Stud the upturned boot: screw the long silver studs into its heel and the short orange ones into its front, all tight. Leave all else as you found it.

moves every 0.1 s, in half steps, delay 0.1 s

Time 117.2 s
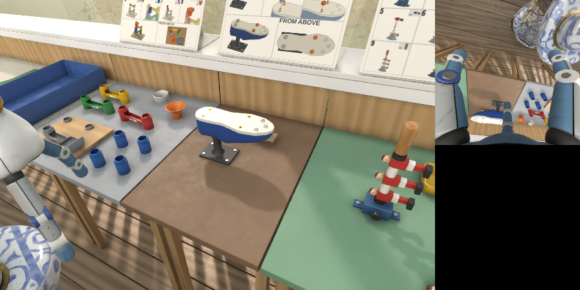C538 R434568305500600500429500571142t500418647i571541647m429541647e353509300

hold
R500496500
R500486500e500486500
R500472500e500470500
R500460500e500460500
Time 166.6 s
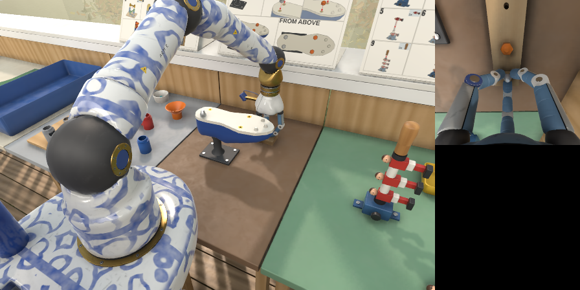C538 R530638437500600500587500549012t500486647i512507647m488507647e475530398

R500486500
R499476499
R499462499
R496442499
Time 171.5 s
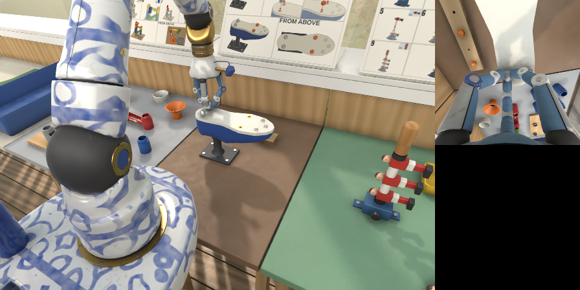C538 R484604430501600495404500473011t500486647i513506647m490506646e461491372

R503504500506606500500
R501504501501616501500
R501504501501620501500
R500504500500618500500e469506514
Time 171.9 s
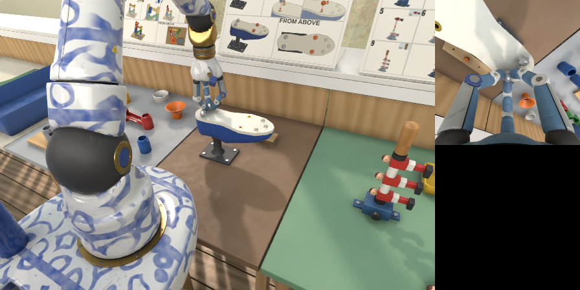C538 R484604430500600500413500549011t500486647i512506646m489506646e456491372

R500504500499618501500
R500504500499618501500
R501504499500618500500
R500502500500620500500e466508514
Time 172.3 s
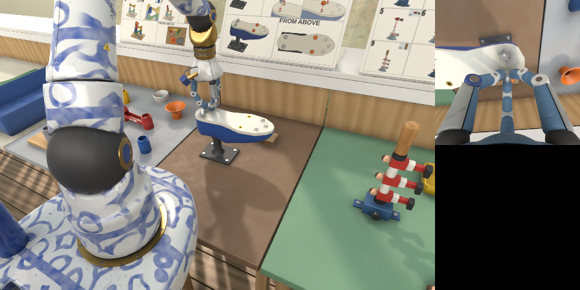C538 R484604430500600500470500595011t500486647i512506646m489506646e451492374

R500502500499618501500
R500502500499618501500
R500502500500618500500
R499502501500618500500e462516516
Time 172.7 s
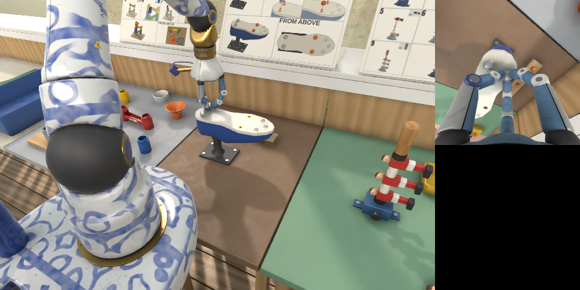C538 R485603430500600500563500577011t500486647i512506646m489506646e443494377

R499502501499618501500
R499502501499618501500
R499502501499616501500
R499502501500596500500e468520516
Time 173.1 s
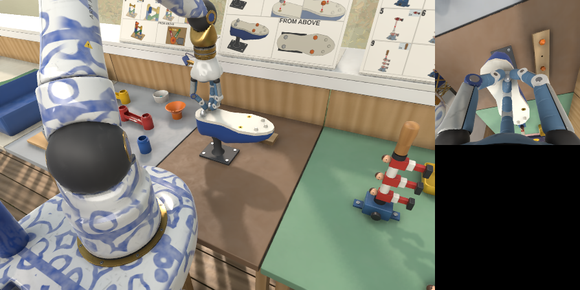C538 R485603430500600500600500502011t500486647i512506646m488506646e436497381

R499502501500572500500
R499502501500542500500
hold
hold
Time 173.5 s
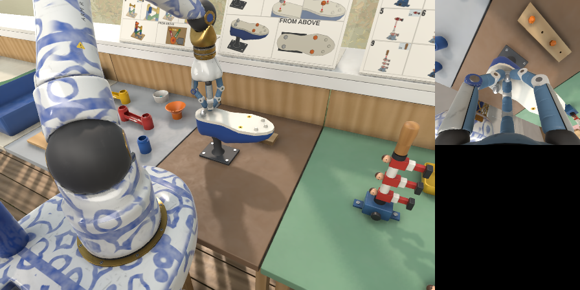C538 R485603430500600500591500459011t500487647i511507646m488506646e433499382

hold
R500498500500502500500t500508496i491494495m510494495
R500496500t500499500i499500500m501500500
R500496500500486500500i501501500m499500500
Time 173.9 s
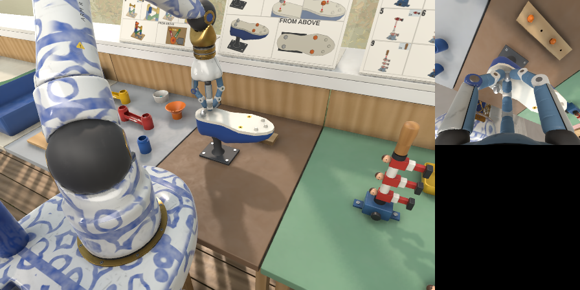C538 R485603430500600500591500458012t500486647i512507647m488506647e432499382

R500496500500464500500t500499500i501501500m499501500
R500498500500434500500t500498499i501501499m499501499
R500500500500408500500t500497499i502501499m498501499
R500500500501396501500t500495500i505502500m495503500
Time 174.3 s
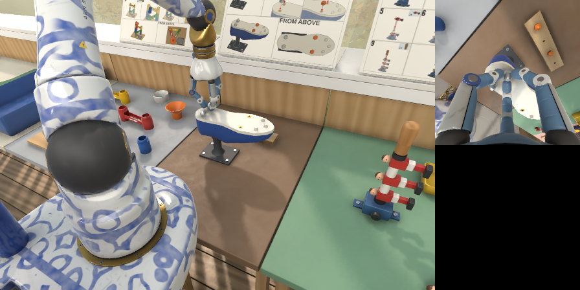C538 R485603430500600500600500502017t500483646i514509646m486507646e437497380

R500500500501394501500i506502500m495504500
R500498500501394499500i503501500m497503500e525488488
R500498500501394499500m500501500
R500500500500394500500
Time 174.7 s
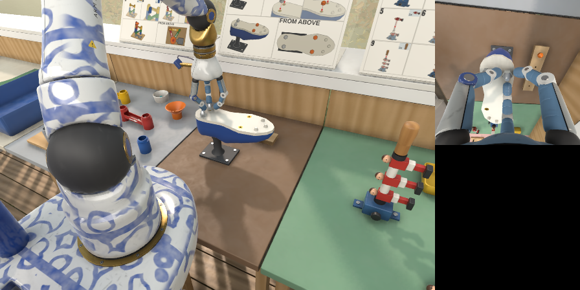C538 R484603430500600500568500573026t500479647i518510646m482510646e443493377

R501500499500394500500
R501500499501396499500
R500498500501396499500
R500498500500396500500
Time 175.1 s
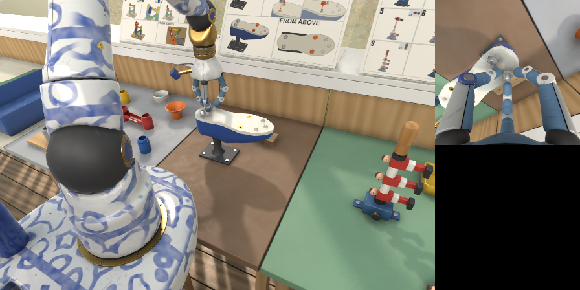C538 R484603430500600500496500600025t500479647i518510646m482510647e449491374

R500500500500396500500e520496494
R500502500500394500500
R500504500501398499500
R500504500501414499500
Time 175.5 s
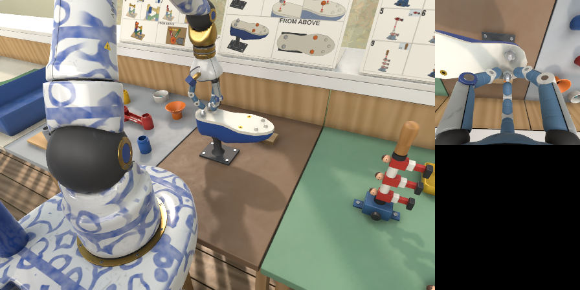C538 R484603430500600500427500568025t500479647i518510646m482510647e454490373

R499504499500436500500t500503500i498499500m502499500
R500502500500462500500t500505500i496498500m504498500
R500500500500486500500t500505500m504498500
R500500500500496500500t500505500i496498500m504498500
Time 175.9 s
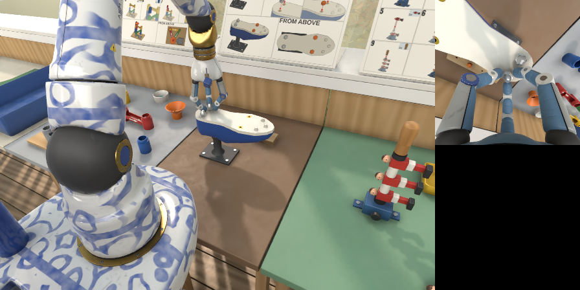C538 R484604430500600500409500542018t500484647i515509646m485509647e457490372

Rt500505500i496498500m504497500
Rt500501500i496498500m504497500
Ri498499500m500500499
Rt500507496i493496496m508496495
R500500500500502500500t500513494i487492492m514492491
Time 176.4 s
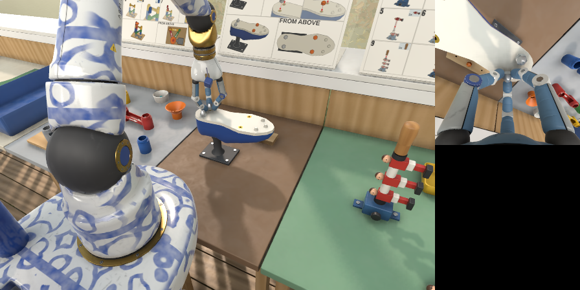C538 R484604430500600500409500541014t500486647i513507647m487507647e457490372

R500500500500508500500t500517491i482489488m519489488
R500498500500530500500t500511495i488493493m513492493
R500498500500556500500
R500498500500584500500
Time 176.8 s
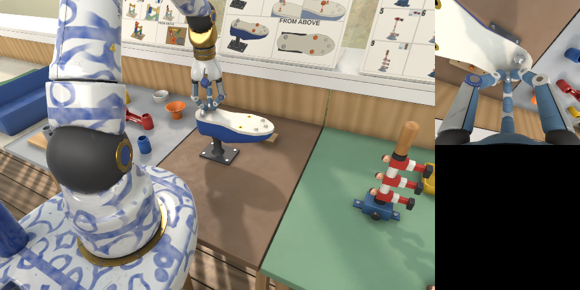C538 R484604430500600500420500561011t500487646i512507646m488507646e455490373

R500498500499606501500t500512494i487493492m513491492e469506512
R500498500499616501500t500513493i485492491m515490491
R500498500500620500500t500515492i483491489m517489489
R500498500500618500500i482490489m518489489
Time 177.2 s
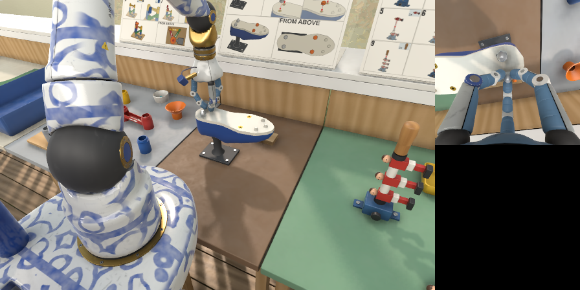C538 R484604430500600500480500598011t500487646i512507646m488507646e451492374

R500498500499618501500
R500498500499618501500e466512514
R500498500500618500500
R500498500500618500500
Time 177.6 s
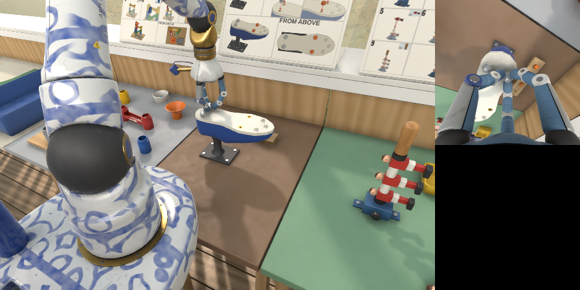C538 R485604430500600500572500570011t500487646i512506646m489507646e442494378

R500500500500616500500
R500500500500616500500e465518516
R500498500499612501500
R500498500499596501500
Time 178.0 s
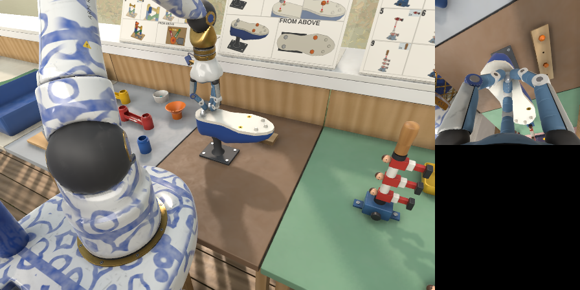C538 R485604430500600500600500491011t500487646i512507646m489507646e436498381

R500500500500572500500t500512494i486493492m513491492
R500498500500542500500t500504498i495497498m505497498
R500496500t500499500i501500500m500501500
R500496500500486500500t500499500i501501500m499501500
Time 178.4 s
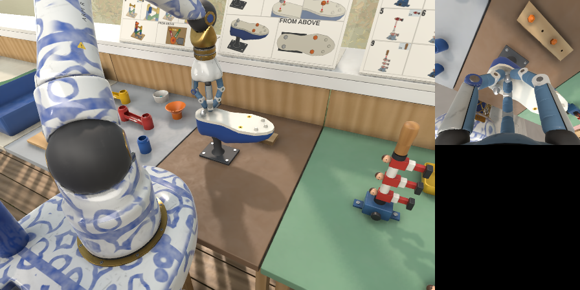C538 R485603430500600500590500457013t500486647i513507647m488508647e433499382

R500496500501462499500t500498500i501501500m499501500e504494496
R501496499501432499500i502501499m499501499
R501498499500408500500t500495499i504502499m496502499
R500500500500396500500t500496500i504502500
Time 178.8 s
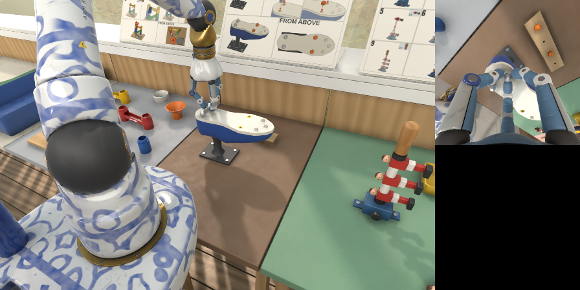C538 R485603430500600500600500502019t500483647i515509646m485509646e436497380

R500500500501394499500m497501500
R500498500501394499500i501501501
R500498500500394500500t500499500e525490488
R500500500500396500500
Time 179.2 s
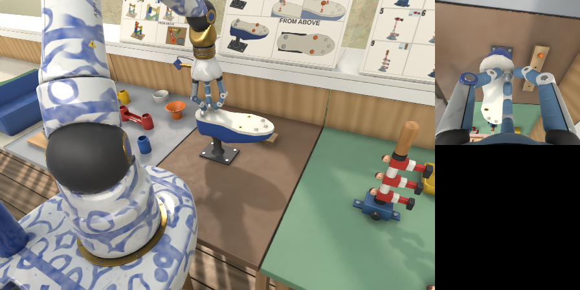C538 R485603430500600500568500573025t500480647i518510647m483510646e443494377

R500500500500394500500
R501498499501396499500
R500498500501394499500
R499498499500394500500
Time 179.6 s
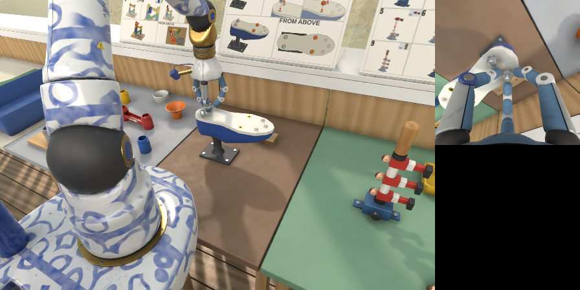C538 R484603430500600500496500600025t500480647i518510647m483510646e449491374

R500500500500394500500
R501502501500394500500e520496494
R500502500500398500500
R499502499500414500500
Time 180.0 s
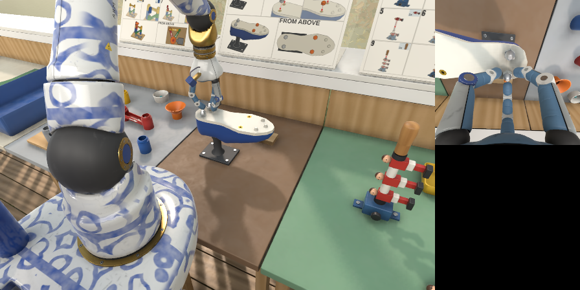C538 R484603430500600500427500569025t500480647i518510647m483510646e454491373

R501502499501434499500t500503500i497498500m501499501
R501502499501462499500t500505500i495497500m503498501
R500500500500486500500t500505500m504498500
Rt500505500i495497500m505497500
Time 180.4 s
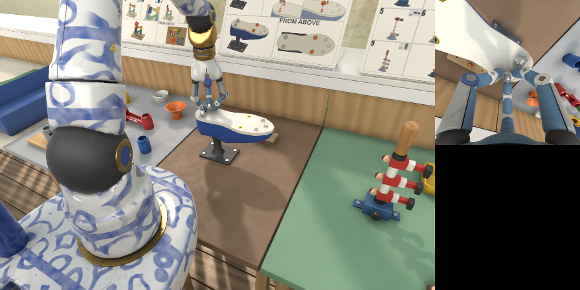C538 R484604430500600500409500542018t500484647i514508647m485509647e457490372

R500500500500500500500t500505500i495497500m505497500
Rt500501500i499499500m505497500
Rt500504498i494497497m505497497
Rt500510495i487493492m512493492
R500500500500502500500t500514493i482490489m516491489
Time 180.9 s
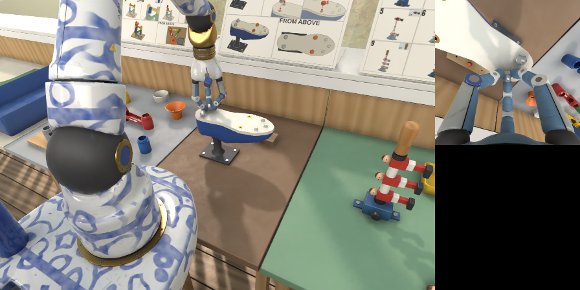C538 R484604430500600500409500542013t500485647i513507648m487507648e456490372

R500500500500508500500t500511494i486492491m513493492
R500498500500530500500
R500498500500556500500
R500498500499584501500t500510495i486492492m512492492
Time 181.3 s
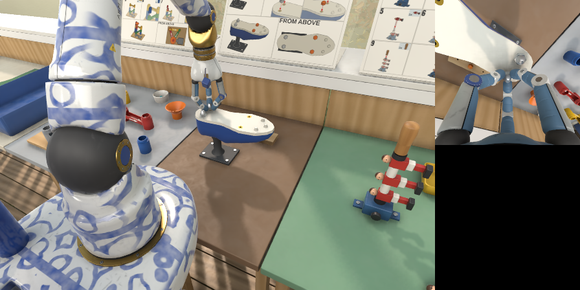C538 R484604430500600500417500555011t500487646i512507647m488507646e455490373

R500498500499606501500t500511495m513492492e472506512
R500498500500614500500t500512494i484491490m515491491
R500498500500616500500t500514492i482490488m517490489
R500498500500618500500i481489488m518489489
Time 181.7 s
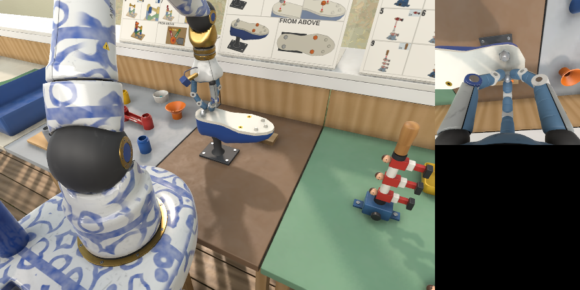C538 R484604430500600500480500598011t500487646i512507647m488507646e449492375

R500498500500618500500e468510513
R500498500499618501500
R500498500499618501500
R500498500500616500500e466514514
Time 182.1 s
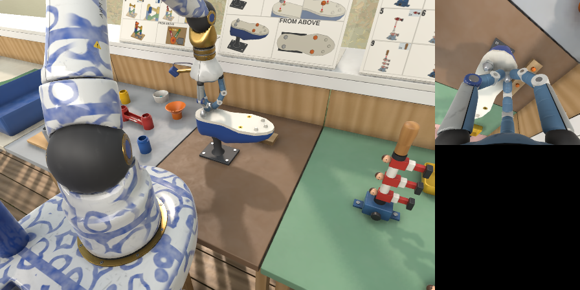C538 R484604430500600499563501578011t500487646i512506646m488507646e443494378

R500500500500618500500
R500500500500618500500
R500498500499614501500e465520516
R500498500499596501500
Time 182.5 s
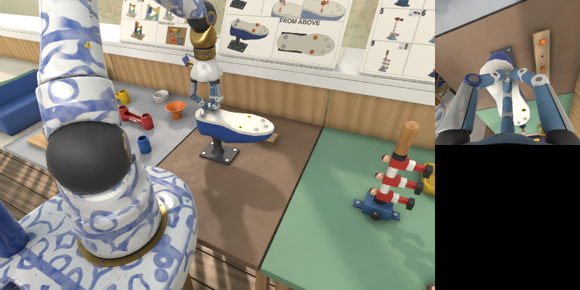C538 R485604430500600500600500501011t500486646i511506646m488507646e435498381

R500498500500572500500t500511495i486492492m513492492
R500498500500540500500t500504499i495497498m505497498
R500496500t500499500i501500500m500501500
R500496500500488500500t500499500i501501500m499501500
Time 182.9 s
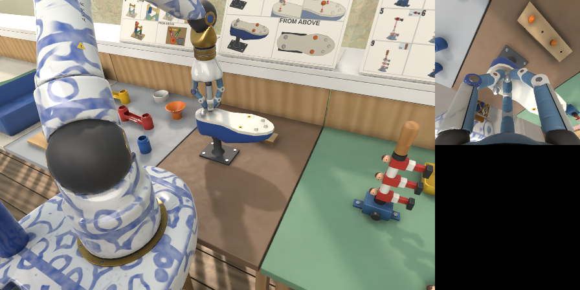C538 R485604430500600500591500458012t500486646i512507647m488507647e433500382

R499496499500464500500t500498499i501501499m499501499
R499496499501432499500t500498499i502501499m499501499
R501498499501406499500t500496500i505502500m496502500
R500500500500396500500i505502500
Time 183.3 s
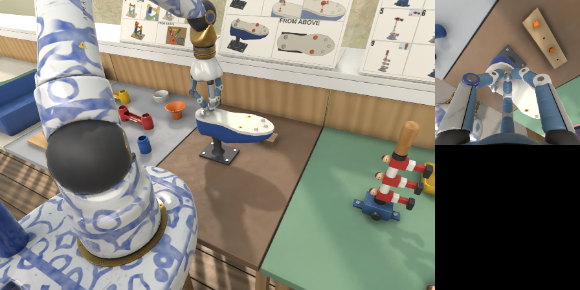C538 R484603430500600500600500493018t500483646i514508646m486508646e437497380

R500500500500396500500i503502500e525488488
R500498500501396499500t500498500i501501500
R500498500501396499500
R500500500500394500500
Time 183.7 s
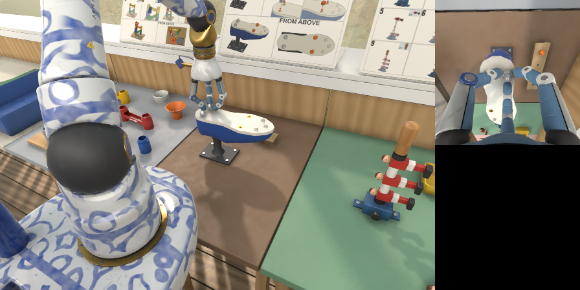C538 R484603430500600500581500558025t500480646i518510647m482510647e441495378

R500500500500396500500
R500500500500396500500
R501498499500396500500e523492491
R500498500500396500500
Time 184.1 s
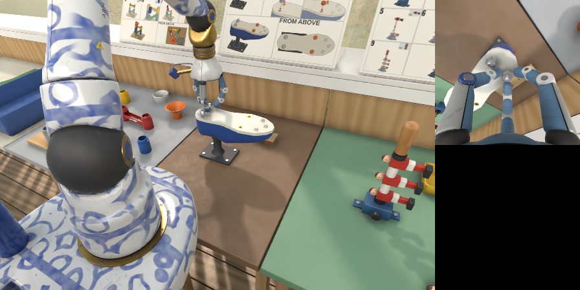C538 R484603430500600500506500600025t500479646i518510647m482510647e449492375

R500500500500396500500
R500502500501394499500
R500502500501396499500
R500502500500414500500
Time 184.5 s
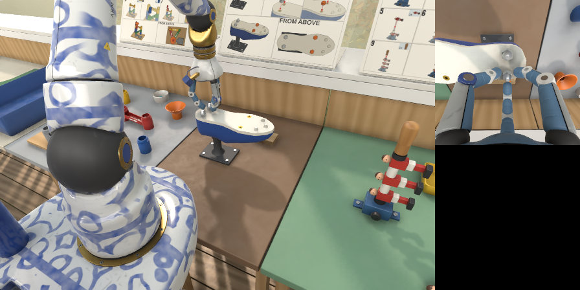C538 R484604430500600500434500575025t500479646i518510647m482510647e454490373

R500502500500436500500t500502500i498499500m503498500
R500502500500464500500t500504500i496498500m505497500
R499500499500486500500i496498500
R500500500500496500500t500504500i496497500m505497499
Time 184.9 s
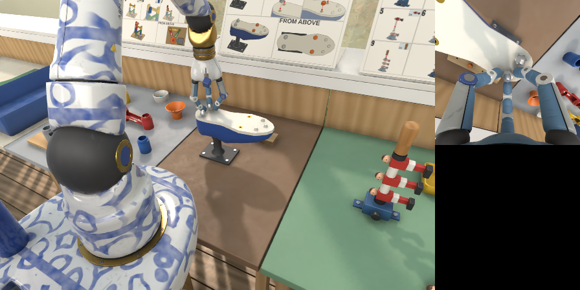C538 R484604430500600500409500542020t500482646i516509647m485508647e457490372

Rt500504501i496497500m505497500
Rt500504501i495497500m501500500
Rt500501500i498499499m502499499
Rt500506496i491495495m510494494
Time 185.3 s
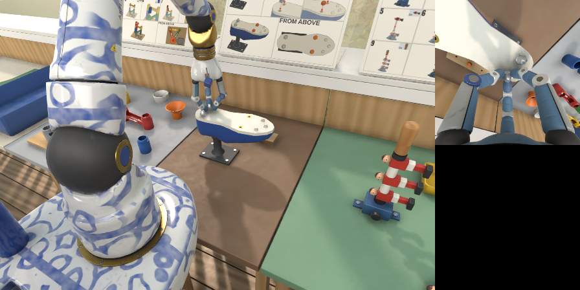C538 R484604430500600500409500542014t500485648i513507648m487508648e457490372

R500500500500502500500t500510493i486492491m516491490
R500500500500508500500t500510494m515491491
R500498500500530500500m514492492
R501498499500556500500t500509496e480502506
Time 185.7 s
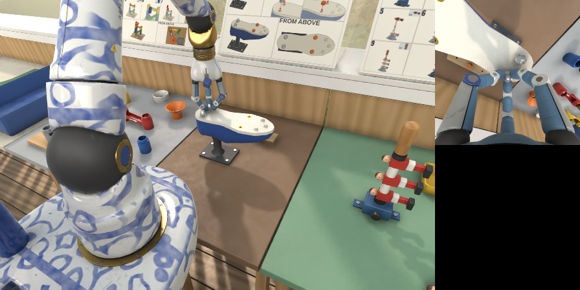C538 R484604430500600500414500550012t500486646i512506646m489507646e456491372

R501498499500584500500i487494493m513492492
R500498500499606501500t500510495i485492491m515490491
R500498500499616501500t500512494i483492490m517490489
R499498499500616500500t500514493i482490488m519489488
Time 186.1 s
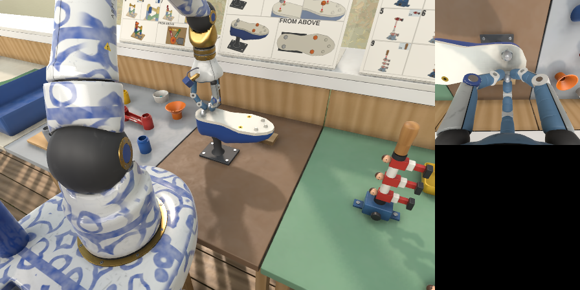C538 R484604430500600499470500595011t500486646i512506646m489506646e451492375

R499498499500616500500e466508512
R500498500500618500500
R500498500500618500500t500513493
R499498499499620501500
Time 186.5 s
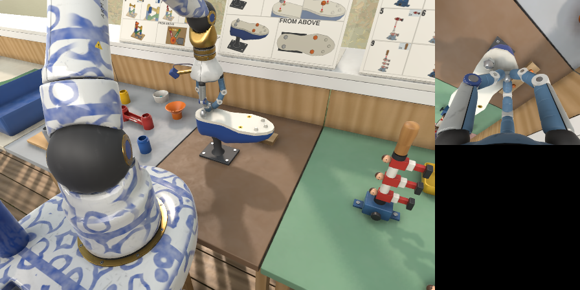C538 R485604430500600500553500585011t500486646i512506646m489507646e444494377

R499498499499620501500e465514516
R500498500500618500500
R500498500500618500500
R500498500500614500500e466520514
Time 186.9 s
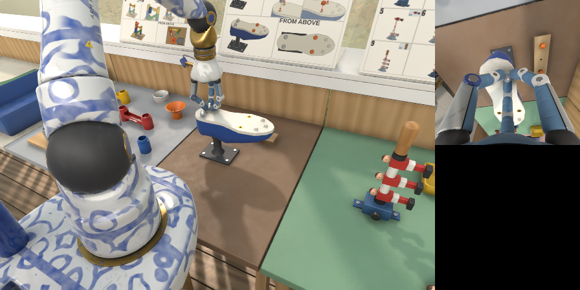C538 R485604430500600500599500511011t500486646i512506646m489507646e437497380

R500498500500594500500
R500498500500570500500t500510495i486493492m514491492
R500496500500540500500t500503499i495498498m505497498
Rt500499500i501500500m500501500
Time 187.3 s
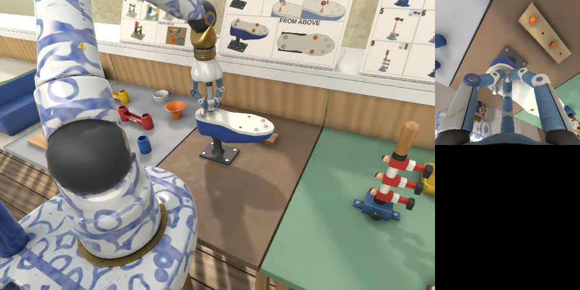C538 R485604430500600500591500459012t500486646i512507646m488507647e433500382

R500494500500488500500t500499500i501500500m499501500
R500496500500464500500t500498499i501500499m499501499
R500498500500432500500t500498499i502501499m499501499
R500500500500406500500t500497500i503502500m497501499e524486490
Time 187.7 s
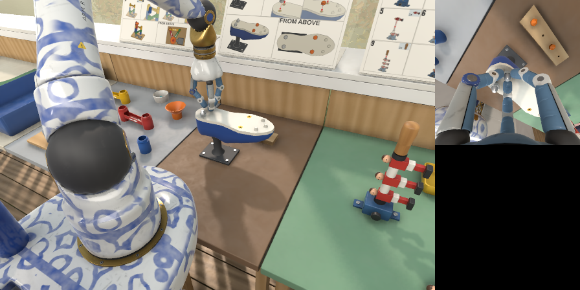C538 R485603430500600500599500483016t500484646i514508646m486508647e435498381

R500498500500396500500i503502500
R499500499500394500500i502501500m498501500
R501498499501394499500t500499500m498501500
R501498499501394499500t500498500i501501500
